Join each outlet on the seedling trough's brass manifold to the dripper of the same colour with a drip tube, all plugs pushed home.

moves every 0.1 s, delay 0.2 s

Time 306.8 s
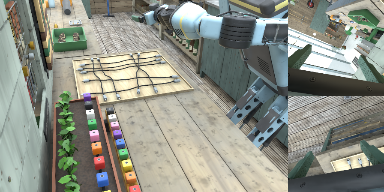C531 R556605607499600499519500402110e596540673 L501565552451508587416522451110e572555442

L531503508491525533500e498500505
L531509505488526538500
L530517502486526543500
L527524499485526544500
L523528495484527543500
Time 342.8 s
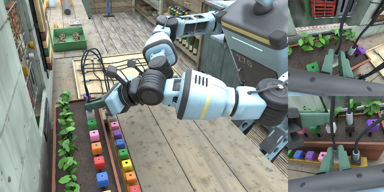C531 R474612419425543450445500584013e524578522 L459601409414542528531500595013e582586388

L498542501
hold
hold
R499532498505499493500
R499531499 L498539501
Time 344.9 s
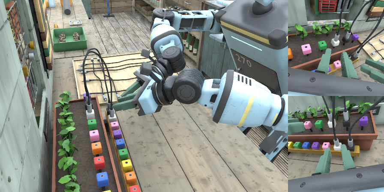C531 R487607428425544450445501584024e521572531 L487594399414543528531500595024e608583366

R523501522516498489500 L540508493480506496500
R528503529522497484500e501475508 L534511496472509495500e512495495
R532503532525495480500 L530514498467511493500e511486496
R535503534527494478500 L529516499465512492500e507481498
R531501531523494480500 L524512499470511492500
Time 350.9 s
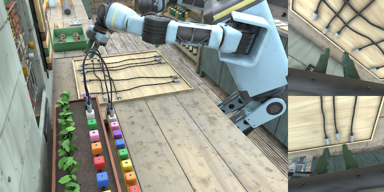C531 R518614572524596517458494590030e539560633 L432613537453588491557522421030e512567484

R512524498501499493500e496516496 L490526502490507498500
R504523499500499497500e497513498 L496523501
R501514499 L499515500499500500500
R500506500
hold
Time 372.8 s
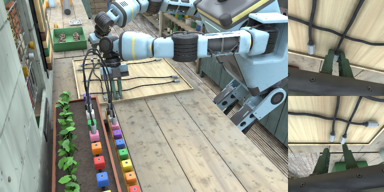C531 R437625578469587539421500439030e513566604 L473637481511594468594500534013e538579471

L516487507500495500500
L523487511500493500500
L530490515500491500500
L535493518500489500500e507489483
R500500500501500500500 L536496520500488500500e507482487
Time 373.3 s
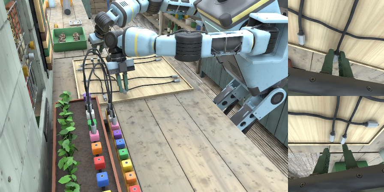C531 R437625578469587539421499439030e513566604 L481632485513594469591501541013e540576466

L535498521500488499500e505481493
L529499518500490499500e503488496
L520500514500493499500
L510500507
hold
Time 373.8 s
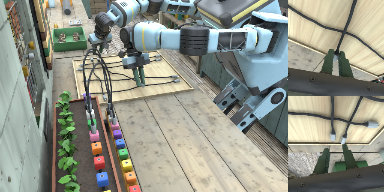C531 R437625578469586540421500439030e513566603 L499630496520594472581501559013e543569459

hold
hold
R503506499500511500493
R505512498499521500500
R505515497499515499500
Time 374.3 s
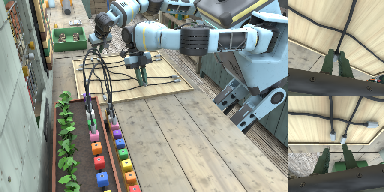C531 R437626578472586542417500445023e514567601 L500630496520594472580500559013e543569459

R502513499500505500500
R500514501
R500515500
R500513500
R500509500500500500477
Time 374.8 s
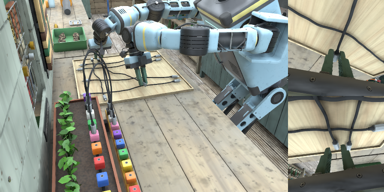C531 R439634577478587545410500456023e514575594 L500630496520594472580500559013e543569459

R500504500
R500502500
hold
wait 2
R501493498 L499497502
R502482496 L497492504501499501500
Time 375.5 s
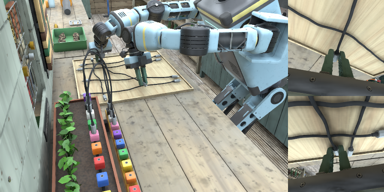C531 R439637577478587545410500456013e515577594 L500630496520594472580500559013e543569459

R505469493498503502500 L494485505502499503500
R508462490495507505500 L490480504503498506500
R509458485490513509500 L486476503505496512500
R511457481485518511500 L482473502508494517500
R513457478481523513500 L479470500512493520500
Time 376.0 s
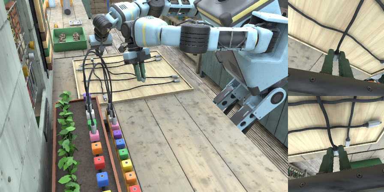C531 R441623573476588542407492463013e515564598 L496623498515596476579503562013e545565458

R513456477478526515500 L477469499514492522500
R513458476477528514500e509468518 L476469500515491523500
R513462476476528512500e509472514 L477471500515491523500
R513471477476528510500 L478475500516492522500
R512478478475528509500 L478481500517492522500e519504476
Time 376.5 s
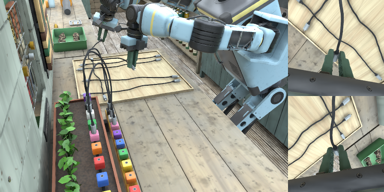C531 R447601562468592522407466510013e517550607 L486608498482598496566515574013e551561448

R511488479474528507500 L479489500518493521500
R510493480474528506500 L480492500519493521500
R510496480473527504500 L481493500520494520500
R510496480473526503500 L482492500519495519500
R509497485478521502500 L486494500516496516500
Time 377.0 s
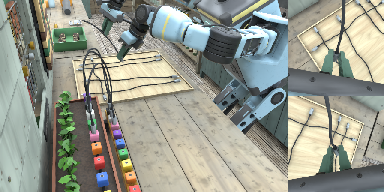C531 R454591550459591497434472569013e520541616 L474599498443580520548512587013e561566435

R506498489484515500500 L490495500512497511500
R503499494491508499500 L495497500507498506500
L498499500
hold
hold
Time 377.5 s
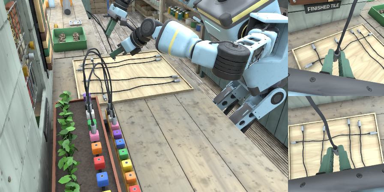C531 R458589543453586480461500592013e521540621 L468596498424556534540499592013e566575429

hold
B500504503
B500510509
B500516516
B500522521
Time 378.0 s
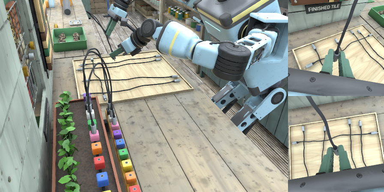C531 R458589542453586480461501592013e521540621 L468596496424556533539499592013e567575428

B499527526
B499531529
B499533531
B499534533
B499534533
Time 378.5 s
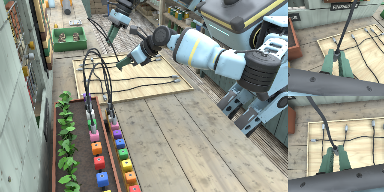C531 R465589509455586475452500587013e519540593 L479596465421556525530499596013e585575407

B499532531
B499529527
L500500501 B500525523
B500519519
B500513513
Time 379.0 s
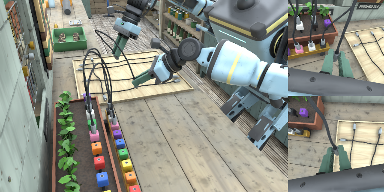C531 R475589477458586471443500582013e519540569 L494596435419556517520499598013e603575390

B500507507
B500504504
B502506507
B504513513
B507520520
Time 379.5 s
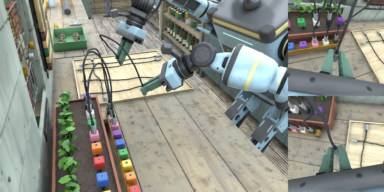C531 R479589466460586469439500580013e520540557 L500596424418556513515500599013e613575382

B508527525
B509531530
B510533533
B510534534
B510534533
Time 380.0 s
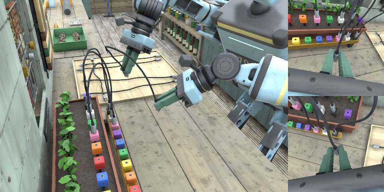C531 R488589435463586465432500573013e520540530 L513596396417556505506499600013e629575366

B509532531
B508529529
B507524525
B506518519
B504512512
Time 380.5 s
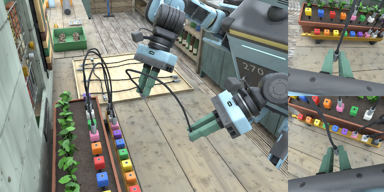C531 R502589404467586462424500566013e522540505 L530596367417556496495499600013e647575351

B502506505
hold
hold
hold
hold
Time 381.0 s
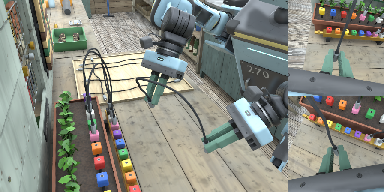C531 R506589395468586460423500563013e524540494 L535596360417556494492499600013e655575346

hold
hold
hold
R489501493498503503500 L487502499500500502500
R477502484495507507500 L472505498499500505500
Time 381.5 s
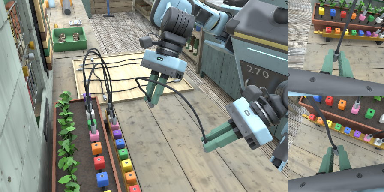C531 R506589395468586460423500563013e524540494 L535596360417556494492499600013e655575346

R465505474491511511500 L455508497499500507500
R456505468488513513500 L444510495499500509500
R453506466487513514500 L440511495499500510500e455513517
R454506467487512514500 L442511496499499510500
R461509471489509512500 L451513497499499508500
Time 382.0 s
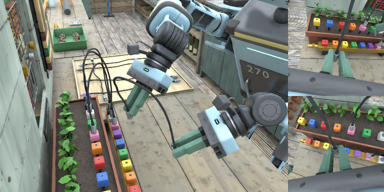C531 R486592382445571456437498578013e528546482 L511600358411545493492499600013e636581352

R469511477492506508500 L461515497499500506500
R480512485495503504500 L474513497
R488510492498501502500 L486511498
R495506497 L494506499
R499502499
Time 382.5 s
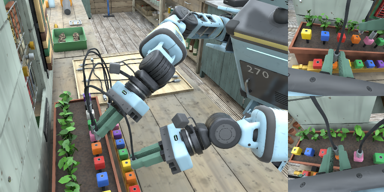C531 R471597371432558455445501584013e532560469 L493607357407537493492500600013e621587361

hold
L501500500
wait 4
R500500501
hold
hold
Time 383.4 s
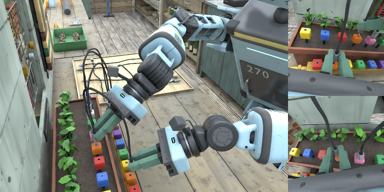C531 R471598371432558455445501584013e532560469 L492608357407537493492500600013e620587361

hold
R499503500 L498504501
R498507500 L497508502500500499500
R498509500 L497510502
R499508499 L497508501
R499511499 L498509500500499499500
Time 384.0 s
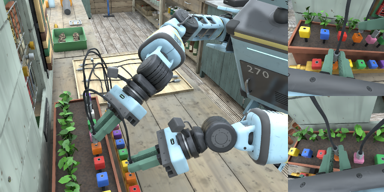C531 R470599371432558455445501584013e532561469 L492609357408537493492500600013e619588362

R499515499501500498500 L499512500500499498500
R499522499502499497500 L499519500500500497500
R499529499503499496500 L499527500501501495500
R499537499504500494500 L499535500501500493500
R498541498505500493500 L498542500502500492500e494507506
